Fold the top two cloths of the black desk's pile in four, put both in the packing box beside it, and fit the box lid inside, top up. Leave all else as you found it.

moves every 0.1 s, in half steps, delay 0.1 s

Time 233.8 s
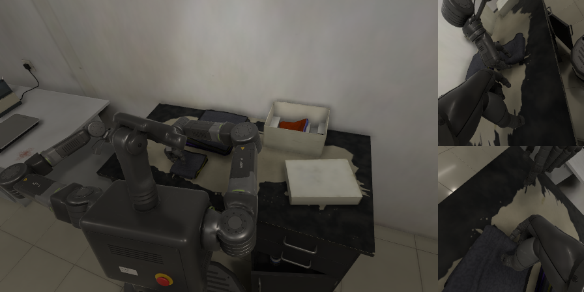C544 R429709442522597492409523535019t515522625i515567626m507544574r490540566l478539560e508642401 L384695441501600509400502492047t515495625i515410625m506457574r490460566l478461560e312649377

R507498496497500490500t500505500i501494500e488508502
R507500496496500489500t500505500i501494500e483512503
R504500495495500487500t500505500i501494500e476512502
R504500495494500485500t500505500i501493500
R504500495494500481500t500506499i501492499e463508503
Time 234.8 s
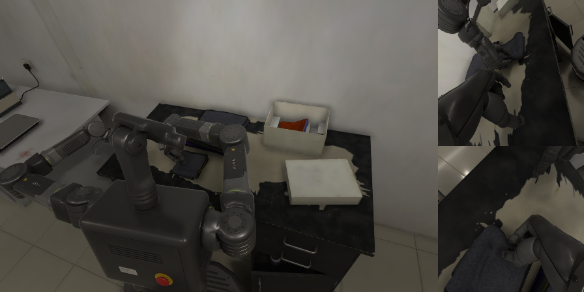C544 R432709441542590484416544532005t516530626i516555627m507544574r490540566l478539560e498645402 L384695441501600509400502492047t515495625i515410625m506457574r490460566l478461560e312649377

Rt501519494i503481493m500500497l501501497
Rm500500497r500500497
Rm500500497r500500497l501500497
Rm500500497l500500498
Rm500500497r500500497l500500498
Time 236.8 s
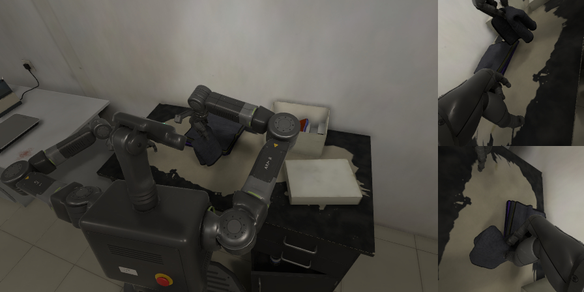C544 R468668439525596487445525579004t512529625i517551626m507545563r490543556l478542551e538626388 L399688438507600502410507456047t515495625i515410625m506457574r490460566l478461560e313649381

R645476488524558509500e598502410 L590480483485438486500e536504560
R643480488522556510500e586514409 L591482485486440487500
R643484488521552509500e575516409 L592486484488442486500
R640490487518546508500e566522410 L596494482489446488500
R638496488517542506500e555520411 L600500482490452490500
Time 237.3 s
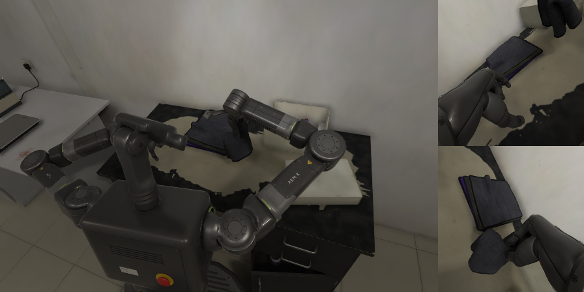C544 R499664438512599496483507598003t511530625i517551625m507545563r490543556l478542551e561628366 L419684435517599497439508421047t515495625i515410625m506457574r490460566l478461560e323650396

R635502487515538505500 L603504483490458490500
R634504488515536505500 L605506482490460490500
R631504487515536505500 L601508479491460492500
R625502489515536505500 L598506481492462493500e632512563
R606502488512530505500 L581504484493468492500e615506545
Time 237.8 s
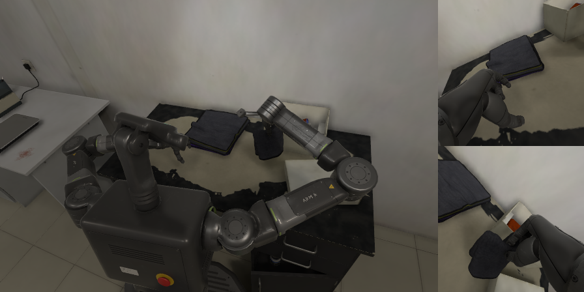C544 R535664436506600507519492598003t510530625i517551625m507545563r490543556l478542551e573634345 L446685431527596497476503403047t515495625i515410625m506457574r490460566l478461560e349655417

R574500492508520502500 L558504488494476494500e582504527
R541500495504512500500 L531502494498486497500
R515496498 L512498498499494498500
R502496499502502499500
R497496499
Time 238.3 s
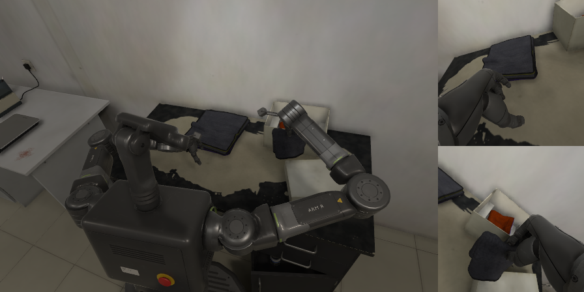C544 R552665435505599512535487593003t509530625i517550625m507545563r490543556l478542551e576637336 L459686429531595498494500400047t515495625i515410625m506457574r490460566l478461560e367656424

hold
hold
hold
R495496499 L495498499
hold
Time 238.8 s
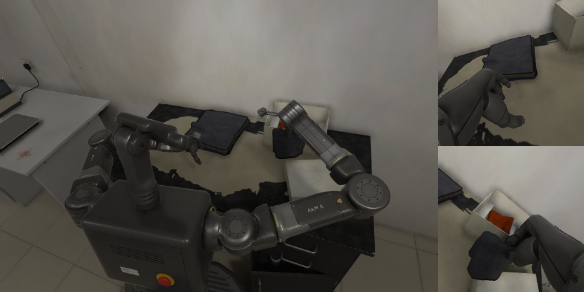C544 R552665435505599513535486593003t509530625i517550625m507545563r490543556l478542551e576637336 L459686429531595498494500400047t515495625i515410625m506457574r490460566l478461560e368656424

R495496499
L497498499
hold
hold
hold
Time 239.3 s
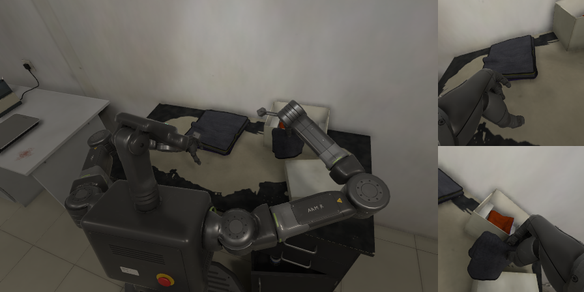C544 R552665435505599513535486593003t509530625i517550625m507545563r490543556l478542551e576637336 L459686429531595498494500400047t515495625i515410625m506457574r490460566l478461560e367656424

hold
hold
hold
hold
hold
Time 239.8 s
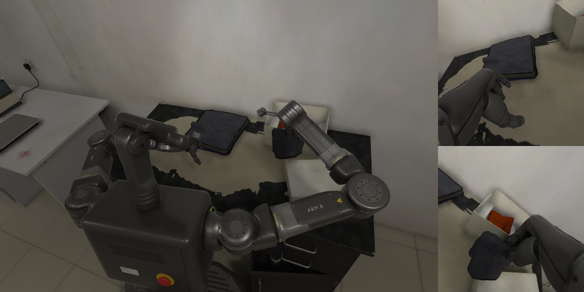C544 R552665435505599513535486593003t509530625i517550625m507545563r490543556l478542551e576637336 L459686429531595498494500400047t515495625i515410625m506457574r490460566l478461560e367656424

hold
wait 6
R499496498500506500500
R501496497500512500500
R504496495500522500500
R509498495500532500500
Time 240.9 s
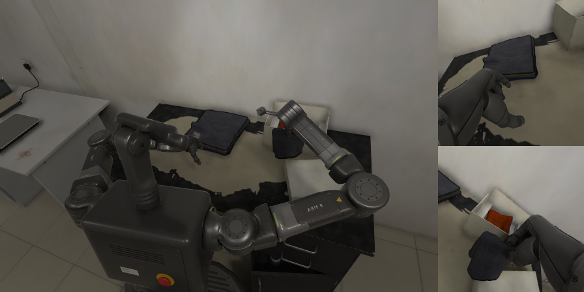C544 R552665434506599512540487591003t509530625i517550625m507545563r490543556l478542551e576637337 L459686429531595498494500400047t515495625i515410625m506457574r490460566l478461560e367656424

R510498494500538500500
R512498493500540500500e492486526
R512496493502542499500
R513494495501542497500
R511496496499538498500
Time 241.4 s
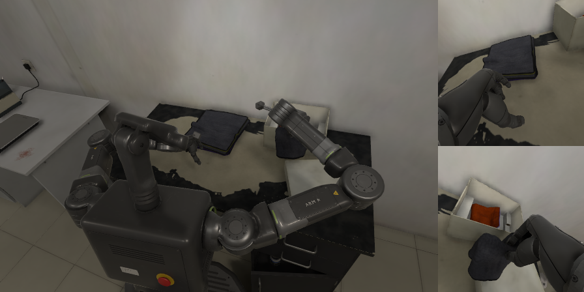C544 R556665433509599510567486573003t509530625i517550625m507545563r490543556l478542551e574635341 L459686429531595498494500400047t515495625i515410625m506457574r490460566l478461560e367656424

R510498501500534500500
R508500514500520500500
R504500528500506500500
R500500541499488498500
R498500549500476500500
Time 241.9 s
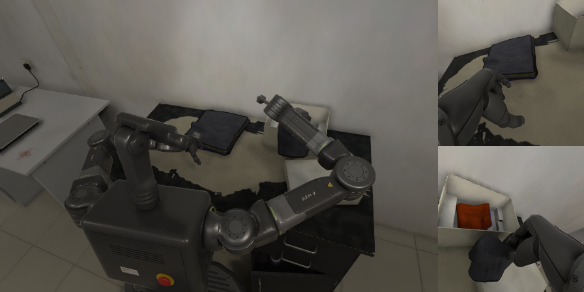C544 R558665437511599508579487560002t508530625i517550625m507545563r490543556l478542551e572634348 L459686429531595498494500400047t515495625i515410625m506457574r490460566l478461560e367656423

R497504552500468500500
R497506552502466499500t507516497e495500512
R499510551502462499500
R501510550502462499500
R507518549502464499500
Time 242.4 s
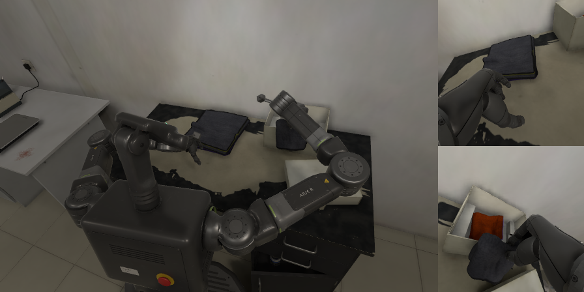C544 R558667450508599510559487580003t509530625i517550625m507545563r490543556l478542551e570634352 L459686429531595498494500400047t515495625i515410625m506457574r490460566l478461560e367656424

R510524550502470499500
R516530548502474499500t506516496
R515528547501476502500
R514522536501482502500
R508514523502488499500
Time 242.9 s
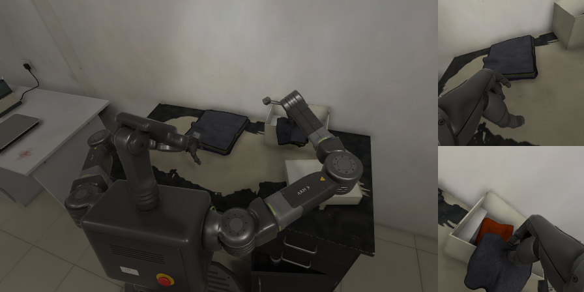C544 R561674462505599512539487591003t511530625i517551625m507545563r490543556l478542551e569638356 L459686429531595498494500400047t515495625i515410625m506457574r490460566l478461560e367656424

R503508510
hold
R499500498
hold
hold
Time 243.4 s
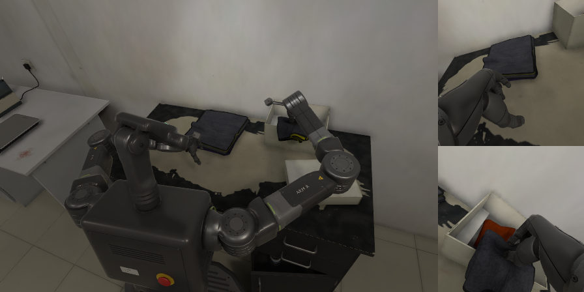C544 R562676464506599513535486593003t511530625i517551626m507545563r490543556l478542551e568639358 L459686429531595498494500400047t515495625i515410625m506457574r490460566l478461560e367656424

hold
hold
Ri502487495
hold
hold
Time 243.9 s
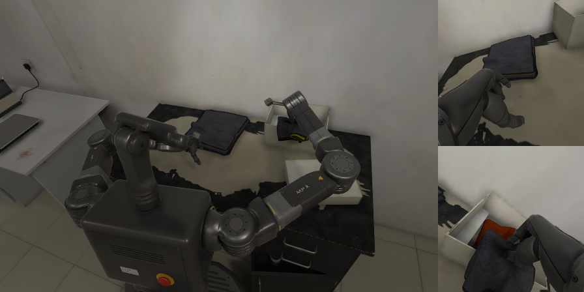C544 R563676464506599513535486592003t511530625i518551626m507545563r490543556l478542551e568639358 L459686429531595498494500400047t515495625i515410625m506457574r490460566l478461560e367656424

hold
hold
hold
hold
hold
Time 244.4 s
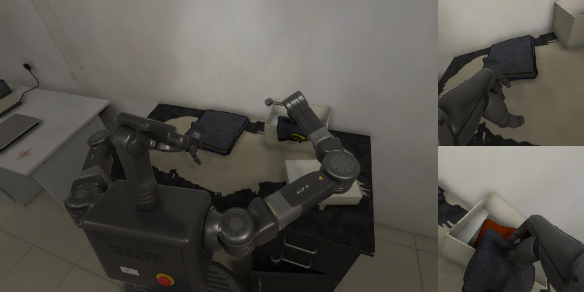C544 R563676464506599513536486592002t511531625i518553626m507545563r490543556l478542551e568639358 L459686429531595498494500400047t515495625i515410625m506457574r490460566l478461560e367656424

hold
hold
hold
hold
hold
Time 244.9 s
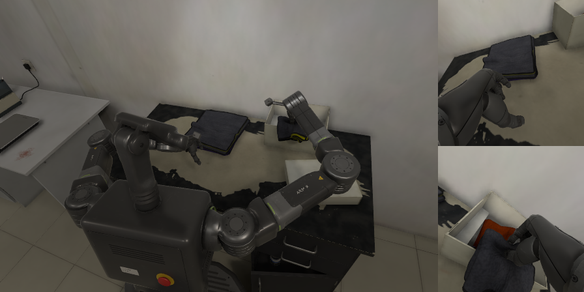C544 R563676464506599513536486592002t511531625i518553626m507545563r490543556l478542551e568639358 L459686429531595498494500400047t515495625i515410625m506457574r490460566l478461560e367656424

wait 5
R501502506
R504510516
R510520529
R515528542
R521532548504500500500e477510541
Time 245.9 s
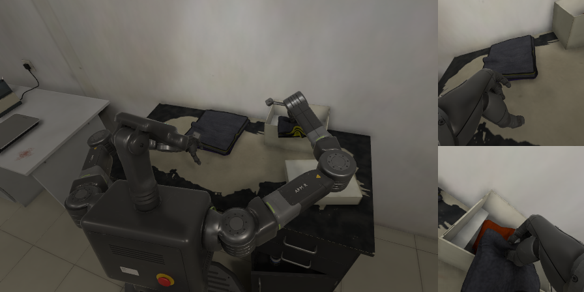C544 R564679468505599512536486593002t511531625i518552626m507545563r490543556l478542551e567640360 L459686429531595498494500400047t515495625i515410625m506457574r490460566l478461560e367656424

R520536551
R521534548505502497500
R518534547505502497500
R516534544507500496500
R515534542508500498500
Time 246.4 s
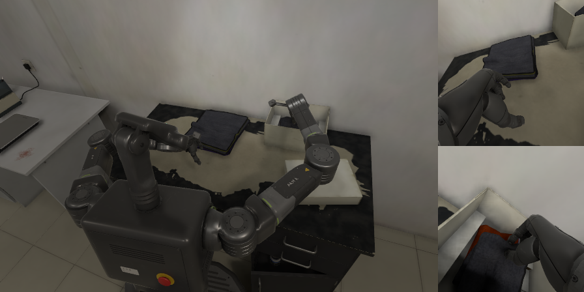C544 R569688480506599515536484592002t511531625i518552626m507545563r490543556l478542551e561644370 L459686429531595498494500400047t515495625i515410625m506457574r490460566l478461560e367656424

R515534538508500498500
R514530536508500498500
R512528533507500496500
R511524531
R508518523505500497500
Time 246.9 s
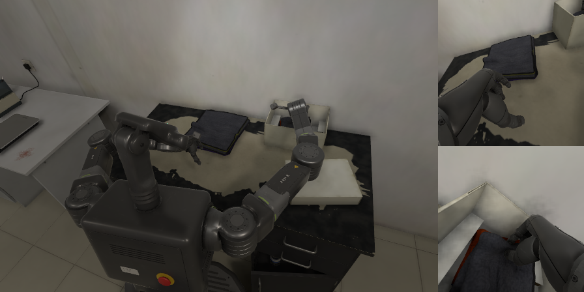C544 R573697490508598520535478591002t511532625i518553626m507545563r490543556l478542551e553650378 L459686429531595498494500400047t515495625i515410625m506457574r490460566l478461560e367656424

R504510516
hold
hold
hold
hold
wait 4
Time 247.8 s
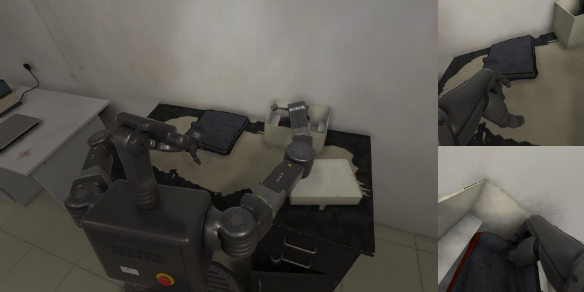C544 R574699493509597522535476591002t511532625i518553626m507545563r490543556l478542551e548652383 L459686429531595498494500400047t515495625i515410625m506457574r490460566l478461560e367656424

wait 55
Rt504513497i500488496m500500501 Lt500506499i500494500
Rt504503499i499501500m500499505r500499503l501498502 Lt500512499i500489500
Rt504490500i498518501m500498508r500499504l501498507 Lt500516498i500486499
Rt505485499i499524500m500500506r500498506l501498505 Li500490498
Rt503484499i499523497m500500506r500499504l500499503
Rt501491500i500512498m500500502l500500502
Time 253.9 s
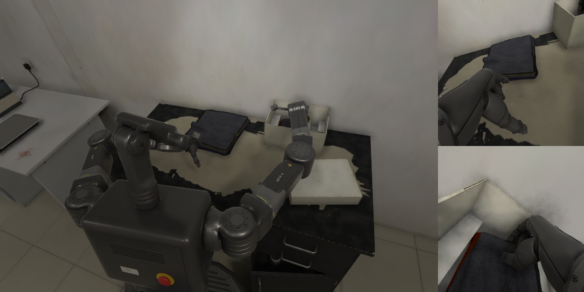C544 R574699493509597522535476591015t515525625i516566627m507544569r490541560l479540556e548652383 L459686429531595498494500400069t515510623i515396624m506457574r490460566l478461560e367656424

Rt500497500i499508499m500500502r500500502l500500502
Ri499509500m500500502r500500502
Rt500501500i499509500r500500502l500500502
Ri499510500r500500502l501500501
Ri499511500r500500502
R500490500i499512500
R499486498i499513500
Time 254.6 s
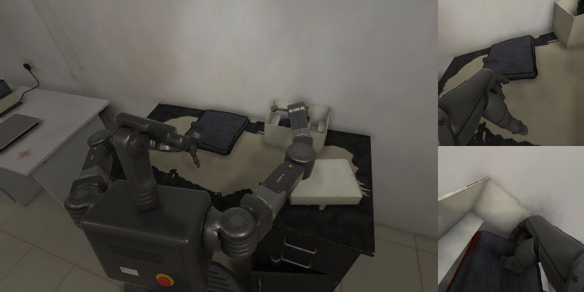C544 R574699492509597523535476591027t515516624i516572625m507544574r490540566l479539559e549652382 L459686429531595498494500400070t515512623i515397625m506457574r490460566l478461560e367656424

R498476497
R496462493498502501500i499513500
R494444490i499513500
R490430483497500502500
R486416471492500502500i499509500e520452482
